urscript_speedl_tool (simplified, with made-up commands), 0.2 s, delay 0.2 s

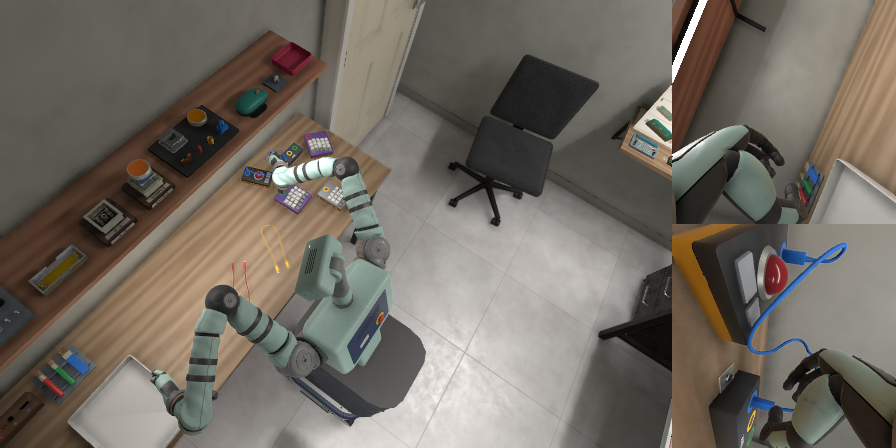R -66 1473 1074, 39 58 72, -83 -12 55, 13, tips 15 21 90, 14 58 91, 5 37 63. L -348 1291 127, -45 89 2, 62 33 -71, 14, tips 14 -21 90, 14 -58 91, 5 -36 62. Base. Camera 1533, 10 88 46, 99 -12 0

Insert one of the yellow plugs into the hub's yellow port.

right: speedl(in_tool([-0.047, 0.007, -0.119, 0.00, 0.00, 0.00]), a=5)
right: rq_move(211)
right: set_thumb([0.000, 0.000, 0.000])
right: set_index([0.000, 0.000, 0.000])
right: set_middle([0.000, 0.000, 0.000])
left: speedl(in_tool([-0.001, 0.001, 0.001, 0.00, 0.00, 0.00]), a=5)
left: rq_move(210)
left: set_thumb([0.000, 0.000, 0.000])
left: set_index([0.000, 0.000, 0.000])
left: set_middle([0.000, 0.000, 0.000])
set_base([0.000, 0.000, 0.00])
